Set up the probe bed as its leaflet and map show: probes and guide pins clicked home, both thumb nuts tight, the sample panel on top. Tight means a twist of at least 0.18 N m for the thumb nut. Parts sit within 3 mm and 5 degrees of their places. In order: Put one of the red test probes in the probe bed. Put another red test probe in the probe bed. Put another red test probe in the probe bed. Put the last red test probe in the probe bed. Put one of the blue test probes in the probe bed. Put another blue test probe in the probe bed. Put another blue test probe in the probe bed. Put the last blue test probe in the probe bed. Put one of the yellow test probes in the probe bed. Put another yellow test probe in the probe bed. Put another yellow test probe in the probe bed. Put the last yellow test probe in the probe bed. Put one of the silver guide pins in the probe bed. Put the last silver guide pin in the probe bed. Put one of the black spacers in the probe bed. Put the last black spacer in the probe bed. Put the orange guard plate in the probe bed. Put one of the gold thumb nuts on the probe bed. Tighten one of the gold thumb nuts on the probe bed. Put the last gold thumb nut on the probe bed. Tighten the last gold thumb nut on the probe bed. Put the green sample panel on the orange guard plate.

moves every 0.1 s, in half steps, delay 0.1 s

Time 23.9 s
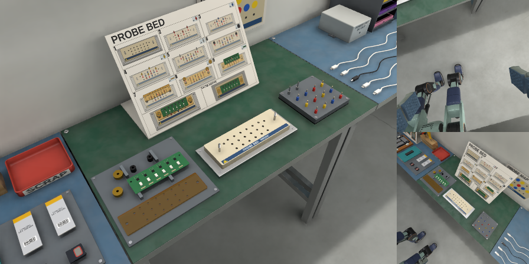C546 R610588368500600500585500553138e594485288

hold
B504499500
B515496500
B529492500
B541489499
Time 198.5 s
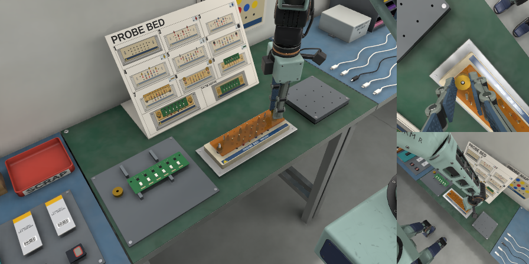C546 R545654416500600500508500400024e536516362

R500500500500542500500
hold
hold
hold
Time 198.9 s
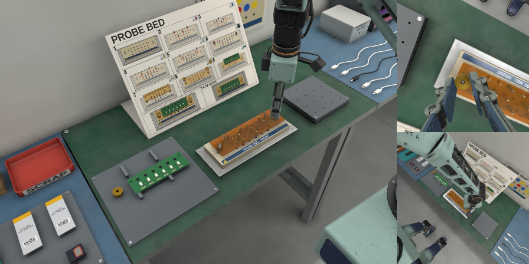C546 R545654416500600500476500403025e533517361

hold
hold
R503502500
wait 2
R501502499500502500515
hold
R501492499
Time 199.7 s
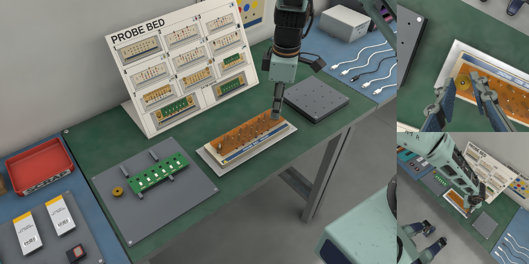C546 R545654416500600500475500403032e533517361

R500476500500500500490
R485468492
R458472478
R433480463500494500500
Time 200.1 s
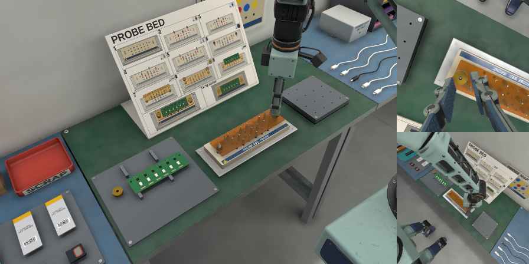C546 R543649415500600500475500403027e533515358

R420492457501484499500
R414500454501468499512
R409500452499446499500
R410500453497426500500
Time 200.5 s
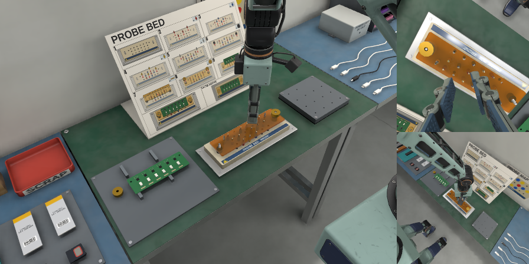C546 R527648406500600501488501401030e528512348

R410500450499410501500
R411500452499404501500
R412500454500402500500
R409500452500400500500e486504479
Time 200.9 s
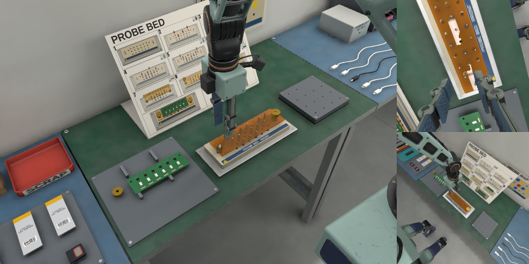C546 R505648394500600500558500419039e525511342

R411500452499402501500e486506482
R413500453499402501500e488508492
R413500453499402501500
R411500452499402501500
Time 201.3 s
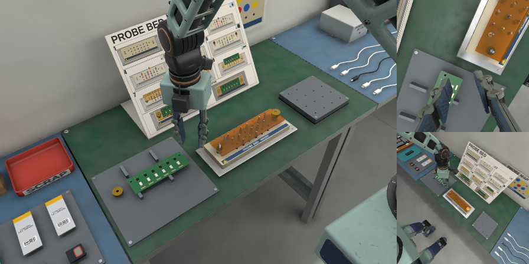C546 R485648383500600500598500482039e522512338

R410502450500402500500
R412500454500402500500
R409500452499400501500
R412500454499402501500
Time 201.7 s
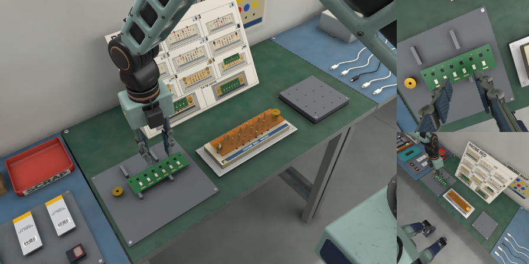C546 R465648372500600500583499556039e518516337

R413502453500402500500
R419512456500410500500
R427528461499422501500
R449540473499440501500
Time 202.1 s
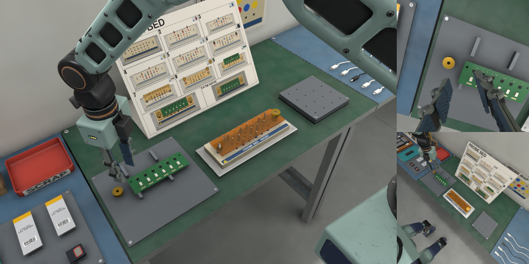C546 R447649362501600500526499597039e512524338

R474544487499462501500
R491536495499480501500
R499516499500492503500
R500502500
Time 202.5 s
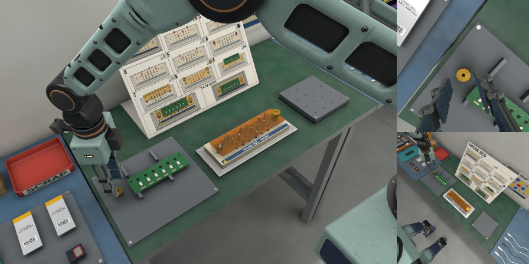C546 R442658359501600500501500600039e508533340

hold
hold
R500518503
R499536504
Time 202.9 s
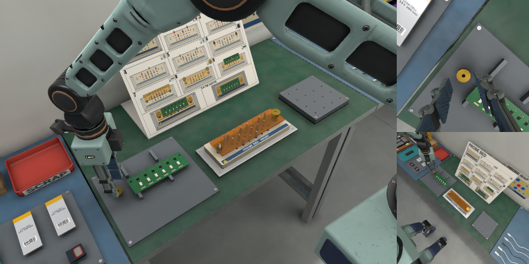C546 R442658359499600500500500600039e508533340

R497538503
R499526501
R500514500
R500506500500502500478
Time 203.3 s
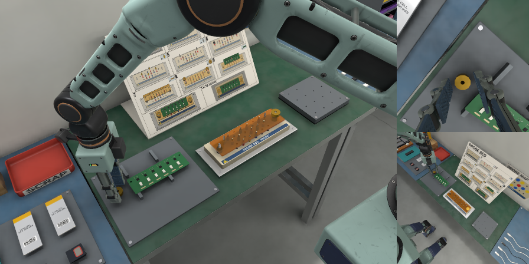C546 R441665359500600500500500600039e506537341

hold
R501500499500500500500
hold
R500500500
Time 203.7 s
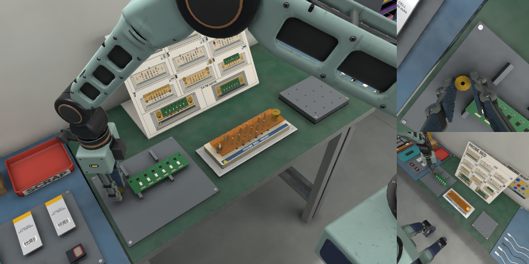C546 R442665359500600500501500600025e506538341

hold
R500498500500500500492
R500482500
R500462500
R501440501500498500500
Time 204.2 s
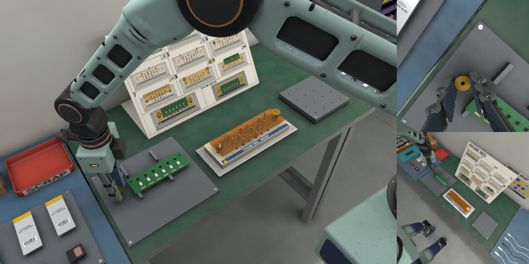C546 R441664359500600500501500600024e506537341

R510430504499494499500
R536440517499476499500
R565460530499456499500
R584480536499438499500
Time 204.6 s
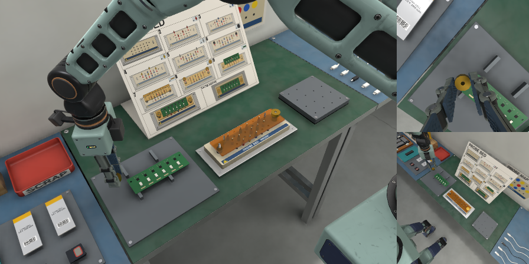C546 R445651361500600500492500600024e512527341

R590494538499422499500
R591500540499414499500
R590500538499416499500
R590500538501416499500
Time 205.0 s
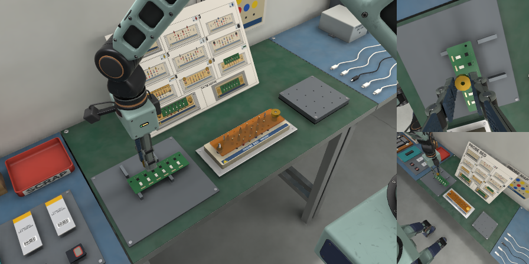C546 R464648370500600500440500580024e525517351

R591500540501416499500
R592500541499414499500e564480540
R591500540499414499500e567484539
R588500537499416499500e568488538
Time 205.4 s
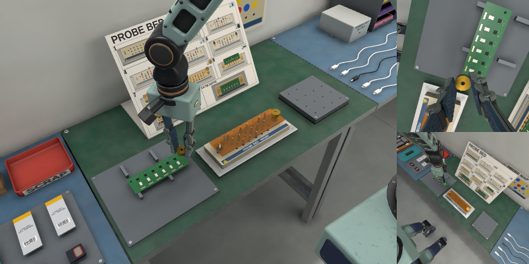C546 R484648378500600500404500528024e539512360

R582502534499424499500e565492535
R566506528499442499500
R548510519499464499500
R524510509501482499500
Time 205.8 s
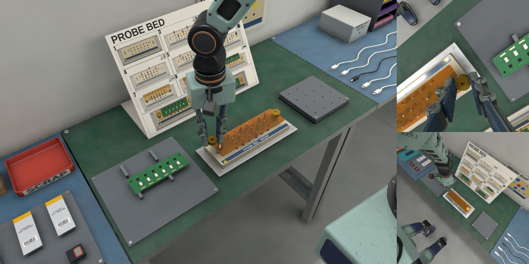C546 R501649386500600500404500473024e553510368

R507506504
hold
hold
R500500500
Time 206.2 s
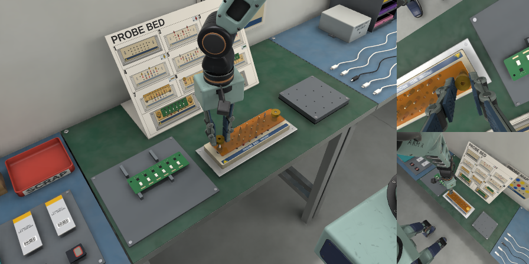C546 R505650387500600500406500465024e555510369

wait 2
R500504500
R497506500
R497508500
R500512500
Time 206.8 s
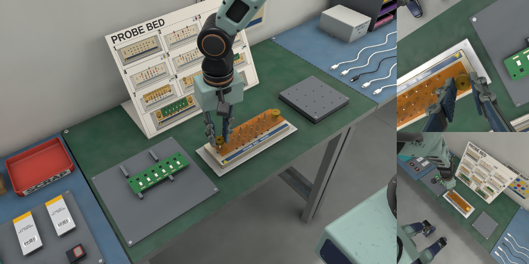C546 R504651387500600500406500466024e554510369

R500514500
R500514500
R500510500
hold
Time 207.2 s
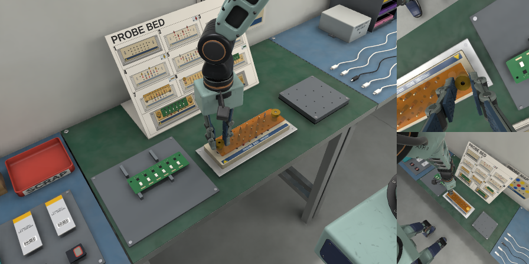C546 R504654387500600500406500466024e553512370

hold
R500502500500528500500
R501502499500558500500
R501502499500582500500
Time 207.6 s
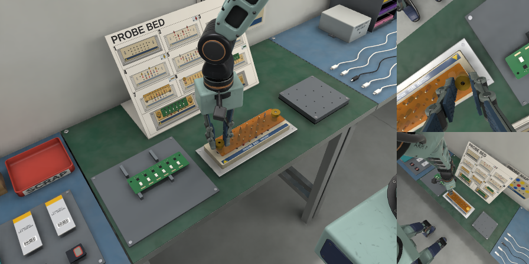C546 R505654387500600500402500480024e552512370

R501502499500598500500
R503502497500608500500
R503502497500608500500
R503502497501610499500
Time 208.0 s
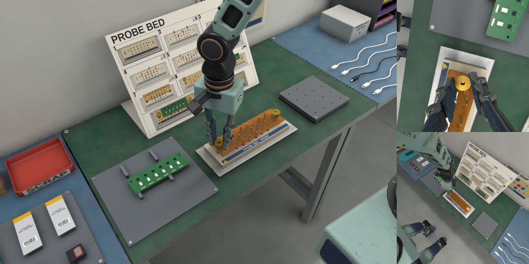C546 R505654388500600500414500551024e547510365

R503502497501608499500
R503502497501608499500
R501502496500610500500
R501502496500610500500
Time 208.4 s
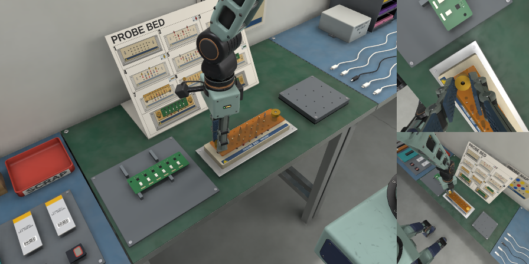C546 R505654387500600500479500598024e541509359

R501502496500608500500e466502466
R501502496499608499500
R501502496499606499500
R500502497500608500500
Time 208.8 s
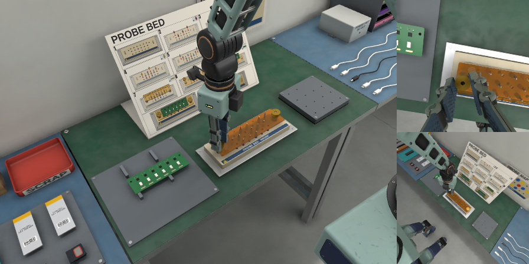C546 R505654387500600500558500582024e535509352

R500502497500608500500
R500502497500610500500
R500500497500606500500
R500500497500608500500
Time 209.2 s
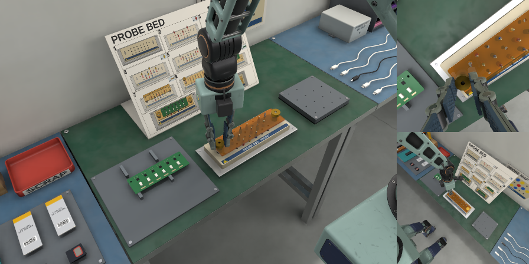C546 R505654387500600500599500513024e529510346

R500500497500608500500
R500500497500606500500
R500500497500606500500
R501500499500606500500
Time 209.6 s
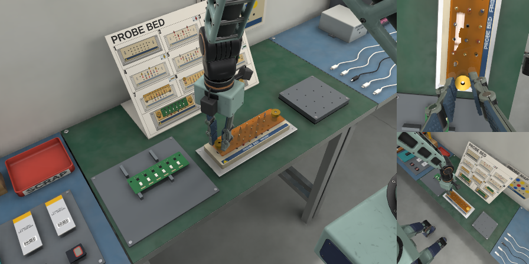C546 R505654387500600500577500436024e523512340

R501500499500610500500e466522463
R501500499500606500500
R501500499500606497500
R501500499500606497500
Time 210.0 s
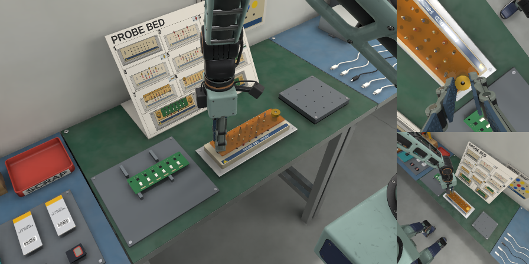C546 R505654388499600500506500400024e516516333

R501500499500608500500
R501500499500606500504
R501500499501604499500
R501500499501582499500
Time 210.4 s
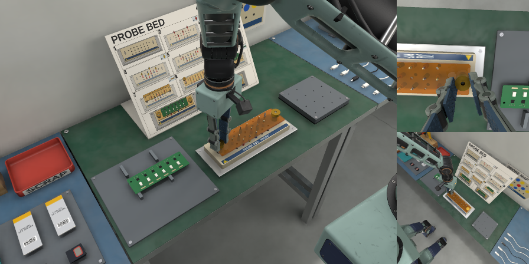C546 R505654388500600500431500428023e511521327

R501500499500552500500
R501500499500526500500
hold
hold
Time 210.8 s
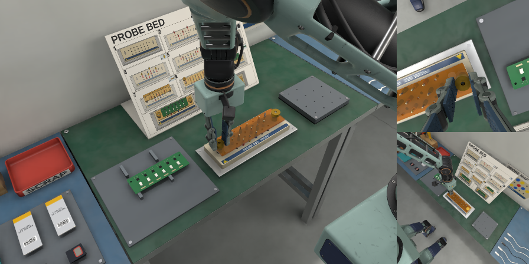C546 R505654388500600500411500455023e508524323

R501500499499498499514
R501500499499498499511
R500500500500500500500
hold
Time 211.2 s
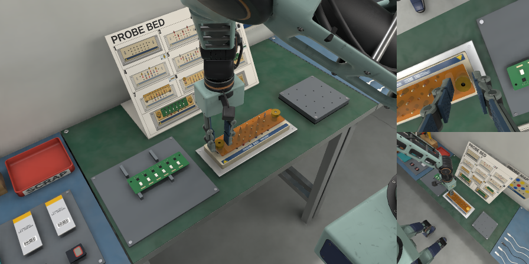C546 R505654387500600500411500455034e508524323

R499498501
R500490500
R501482499500494500500e504492490
R501486499500472500500
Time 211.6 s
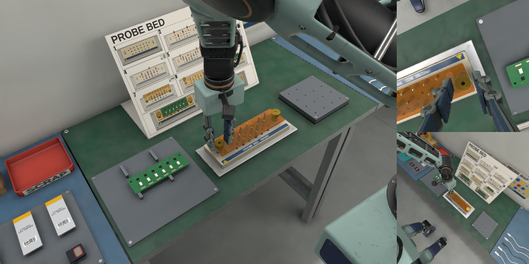C546 R505653387500600500411500455034e509524323

R500496500500444500500
R500500500500418500500
R501500501500400500500
R500500500500394500500
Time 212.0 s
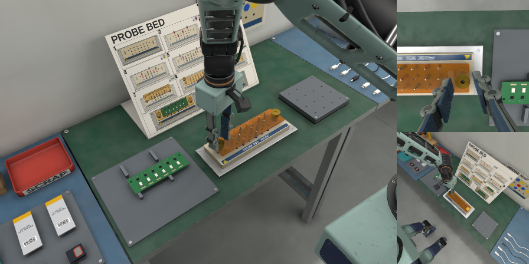C546 R505652387500600500443500418034e511520325

R500500500500390500500
R500498500500390500500e524480524
R500498500499392499500
R500500500499390499500
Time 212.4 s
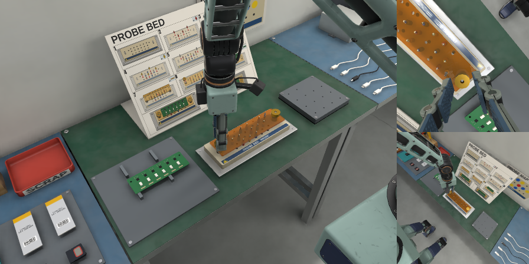C546 R505651387500600500523500403034e517515331

R499500501500392500500
R500500500499390501500
R500500500499392501500
R500500500500392500500
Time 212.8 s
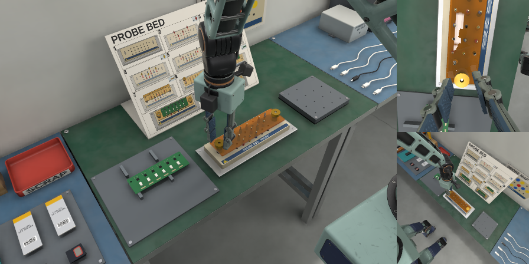C546 R505652387500600500587500451034e523511338

R500500500500390500500
R500500500499390499500
R500500500499392499500
R500498500500392500500
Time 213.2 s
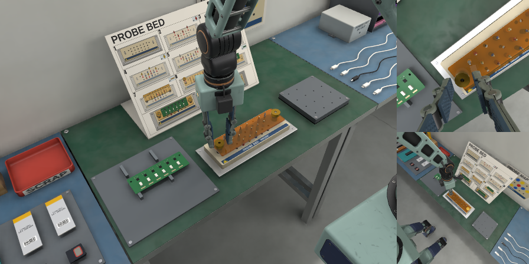C546 R505652387500600500595500532034e530509345

R500498500499390501500
R500500500499392501500
R500502500500390500500
R500500500499390499500e521500522
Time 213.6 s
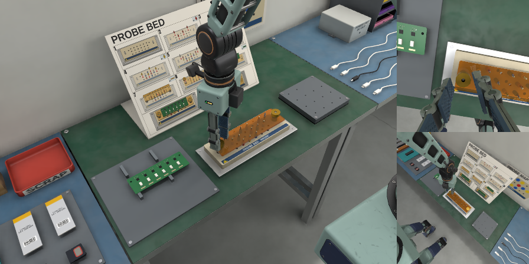C546 R505651387500600500539500592034e536507351

R500500500499392499500
R500500500500390500500
R500502500500390500500
R500504500500390500500
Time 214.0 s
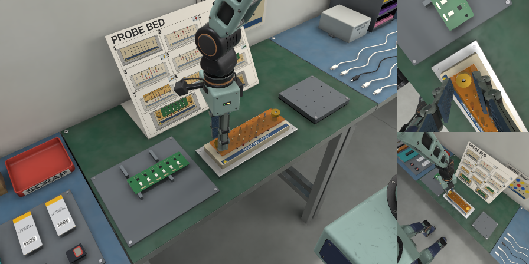C546 R505651387500600500458500591034e541507357

R500508500497390500500
R500510500497392500500
R500508500500392500500
R500506500500390500500
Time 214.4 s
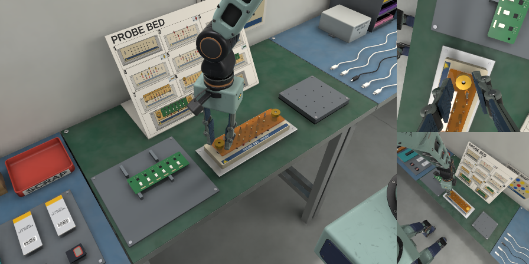C546 R505653387500600500404500530034e547510364

R500506500500394500500
R499504501499420501500
R501502499499446501483
R500500500500474500500
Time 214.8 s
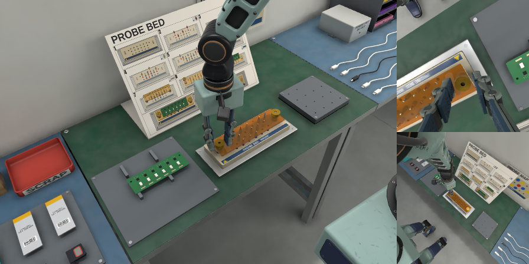C546 R505654387500600500408500461034e553512370

hold
hold
hold
hold
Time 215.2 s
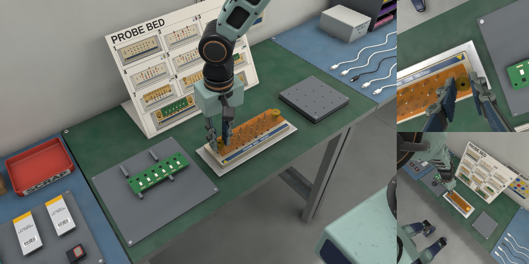C546 R505654387500600500411500455023e554513371

R500500500500506500493
R500500500500530500504
R500500500500558500500
R500500500500582500500e472488474
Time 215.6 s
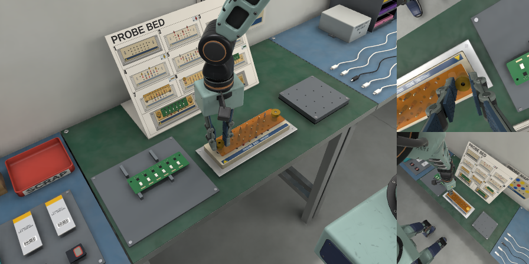C546 R505654387500600500405500469023e553512370

R500500500500602500500
R501500499501610499500
R501500499501614499500
R501500499501612499500
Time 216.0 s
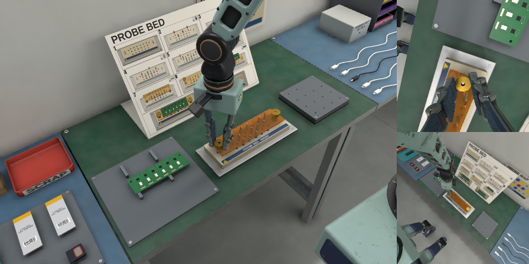C546 R504654387500600499411500545023e547510365

R503500500501610499500
R503500500501610499500
R504500498501612499500
R503500497501610499500
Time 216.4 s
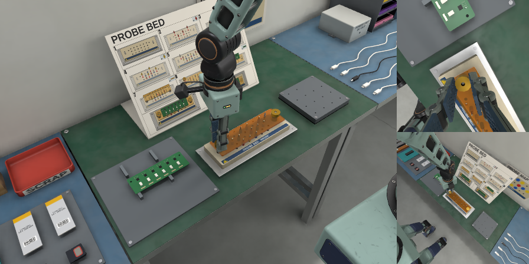C546 R504654387500600499475500597023e541509359

R503500497501614499500
R503500497501612499500
R503500497501612499500
R503500497501610499500e464506462
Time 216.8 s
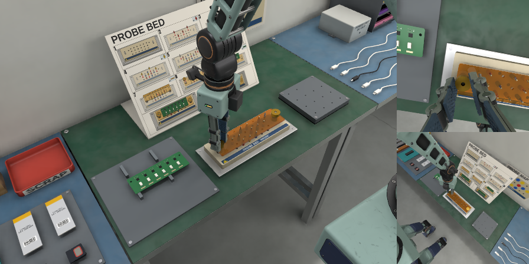C546 R504654388499600500558501581023e535509353

R504500496500610497500
R503500494499610499500
R503500494499610499500
R501500496499612499500
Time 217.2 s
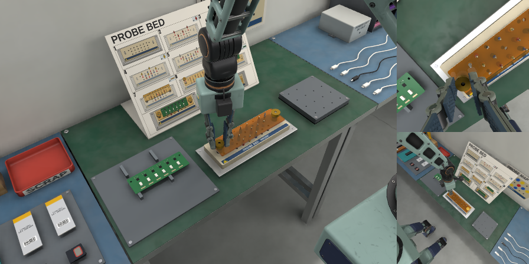C546 R505654388499600500600501509023e528510346

R501500496499610499500
R501500496499608499500
R501500496500606500500
R500500494501582499500e473516467
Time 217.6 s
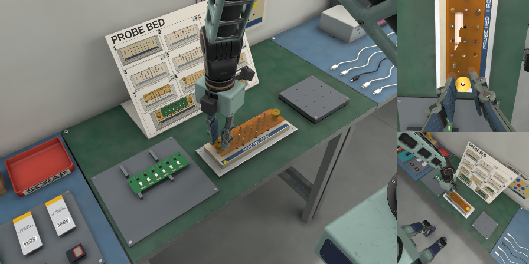C546 R505654388499600500573501432023e522513339

R498500496499554499500
R500500497499526499500
R500500497500508500500
hold
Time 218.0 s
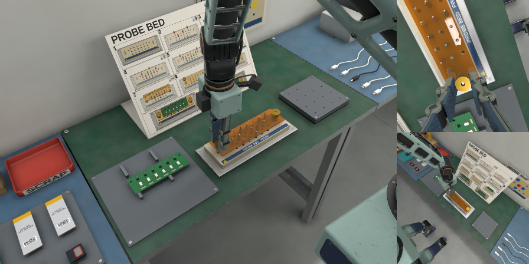C546 R505654388500600500545500411023e518515335

hold
R500500497500498500514
R500500497499498499511
hold
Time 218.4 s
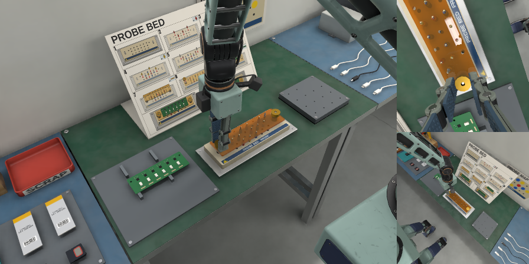C546 R505654387500600500545500411027e518515335

R500500500500500500500
R500500500500496500500
R500496500500472500500
R500494500500442500500
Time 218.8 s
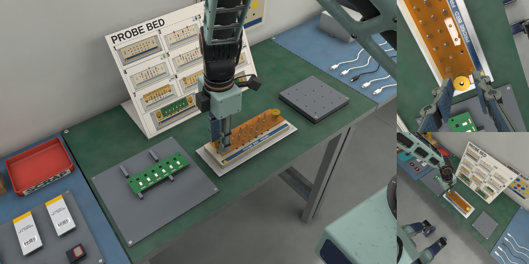C546 R505654387500600500548500412034e518515335

R501492501500414500500
R500490500500398500500
R500490500499390501500
R500492500499388501500
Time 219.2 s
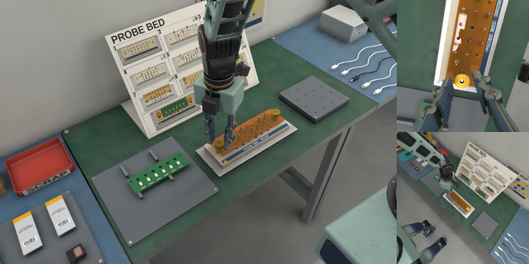C546 R505652387500600500593500463034e523511339

R501496501500388500500e525488523
R500498500499388499500
R499500499499388499500
R500500500500388500500
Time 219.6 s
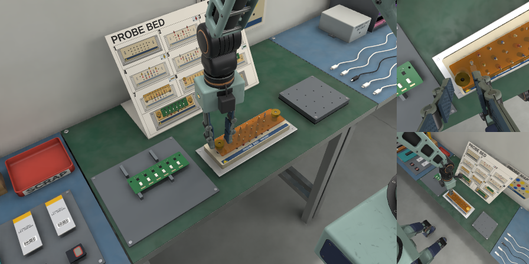C546 R505651387500600500589500546034e530509345

R500500500500390500500
R500500500500390500500
R500500500499390501500
R500500500497390500500
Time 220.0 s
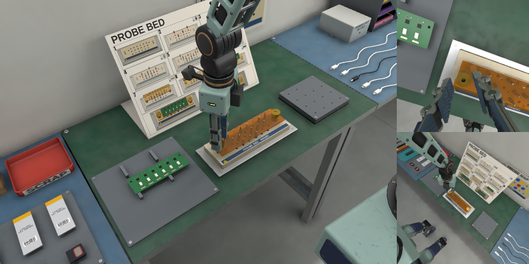C546 R505651387500600500523500597034e536507351

R501500501499390499500
R500502500500390500500
R500504500500388500500
R500508500500388500500
